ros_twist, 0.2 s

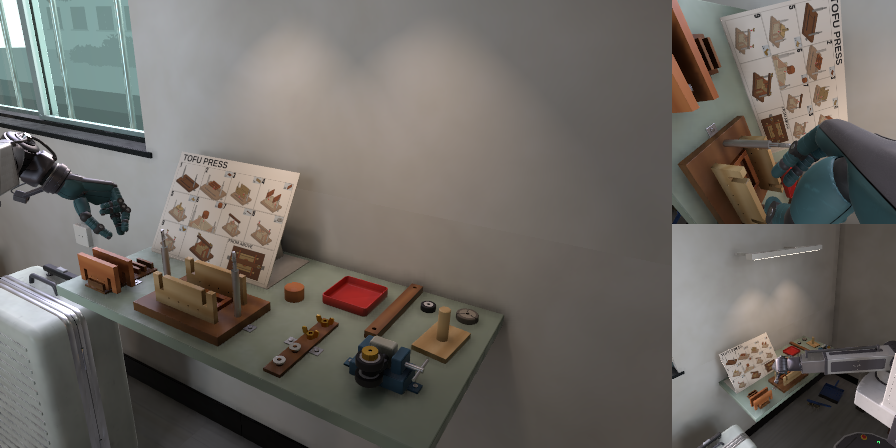R 535 350 200, 8 -61 -79, 99 15 -2, 19, tips 15 30 121, 24 64 122, 6 65 122, -9 31 78, -19 32 70. Base. Camera 55 -609 597, 74 57 -36, 61 -79 2

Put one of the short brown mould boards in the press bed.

twist: {linear: {x: 0.033, y: 0.237, z: -0.100}, angular: {x: 0.21, y: 0.02, z: -0.08}}
gripper: {position: 0.022}
thumb: {thumb_x: -0.001, thumb_y: -0.005, thumb_z: 0.006}
index: {index_x: 0.001, index_y: 0.010, index_z: 0.005}
middle: {middle_x: 0.001, middle_y: 0.007, middle_z: 0.003}
ring: {ring_x: 0.000, ring_y: 0.000, ring_z: 0.000}
little: {little_x: 0.000, little_y: 0.000, little_z: 0.000}
cmd_vel: {linear: {x: 0.000, y: 0.000}, angular: {z: 0.00}}
